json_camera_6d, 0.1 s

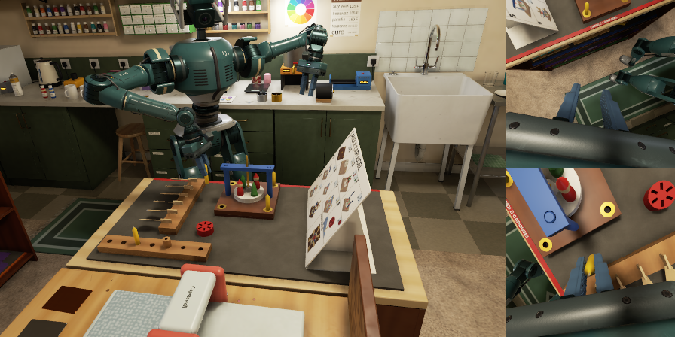R -170 10 1286, 28 90 34, -44 44 -79, 13. L 214 -305 1425, -18 95 25, -71 -30 64, 32. Base. Camera 734, -5 -88 -47
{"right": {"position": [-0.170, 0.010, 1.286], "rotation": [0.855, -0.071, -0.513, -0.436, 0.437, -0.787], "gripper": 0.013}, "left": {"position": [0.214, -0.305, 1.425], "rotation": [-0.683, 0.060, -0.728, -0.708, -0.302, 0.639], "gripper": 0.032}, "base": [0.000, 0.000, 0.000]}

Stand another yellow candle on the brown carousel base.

{"right": {"position": [-0.129, -0.008, 1.318], "rotation": [0.903, -0.128, -0.411, -0.315, 0.455, -0.833], "gripper": 0.009}, "left": {"position": [0.214, -0.305, 1.425], "rotation": [-0.683, 0.059, -0.728, -0.708, -0.302, 0.639], "gripper": 0.032}, "base": [0.000, 0.000, 0.000]}
